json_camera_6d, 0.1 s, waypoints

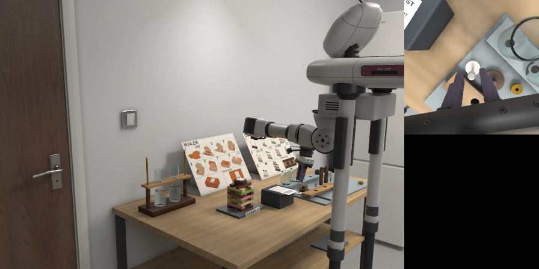R 499 227 1899, -20 97 14, -13 -17 98, 28. Base. Camera 1419, -1 -99 -17
{"arm": {"position": [0.499, 0.227, 1.899], "rotation": [-0.972, -0.175, -0.156, -0.127, -0.166, 0.978], "gripper": 0.028}, "base": [0.000, 0.000, 0.000]}

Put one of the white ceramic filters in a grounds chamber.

{"arm": {"position": [0.499, 0.234, 1.900], "rotation": [-0.973, -0.170, -0.156, -0.127, -0.168, 0.978], "gripper": 0.000}, "base": [0.000, 0.000, 0.000]}
